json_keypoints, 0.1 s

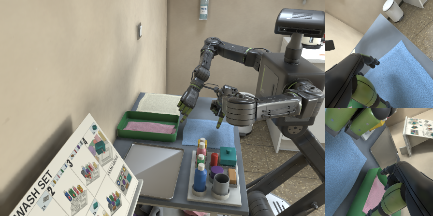R 460 -97 94, 43 -11 -89, 23 97 0, 71, tips 15 -12 123, 15 104 124, 6 43 74, -10 40 66, -22 39 59. L 294 -50 90, 20 -5 -98, 22 97 -1, 96, tips 15 11 123, 24 -105 124, 7 -105 125, -10 -40 66, -21 -39 59. Base. Camera 639 1171 818, -5 -88 -47, -100 5 1
{"right": {"points": [407.7, -84.0, 201.8, 449.2, -140.6, 94.5, 470.2, -52.6, 94.3], "thumb": [14.8, -11.7, 123.2], "index": [15.1, 104.5, 124.1], "middle": [6.0, 43.2, 74.3], "ring": [-9.8, 39.9, 66.2], "little": [-21.6, 38.8, 59.0]}, "left": {"points": [270.3, -43.5, 207.8, 307.0, 6.8, 90.0, 281.1, -106.3, 90.8], "thumb": [15.0, 11.2, 123.3], "index": [24.0, -104.8, 124.5], "middle": [6.8, -105.5, 125.2], "ring": [-9.8, -40.0, 66.2], "little": [-21.4, -39.5, 59.2]}, "base": [0.0, 0.0, 0.000]}

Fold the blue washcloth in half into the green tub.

{"right": {"points": [381.8, -82.2, 184.9, 423.2, -138.7, 77.5, 444.2, -50.8, 77.3], "thumb": [14.9, -11.6, 122.9], "index": [15.3, 104.9, 124.1], "middle": [6.1, 43.1, 74.8], "ring": [-9.9, 40.7, 65.8], "little": [-20.7, 39.6, 58.8]}, "left": {"points": [244.5, -41.7, 193.1, 281.0, 8.4, 75.2, 255.1, -104.2, 75.9], "thumb": [15.0, 11.4, 123.5], "index": [24.0, -105.0, 124.4], "middle": [6.7, -105.7, 125.2], "ring": [-9.8, -40.1, 66.4], "little": [-20.8, -39.7, 58.4]}, "base": [0.0, -0.2, 0.000]}
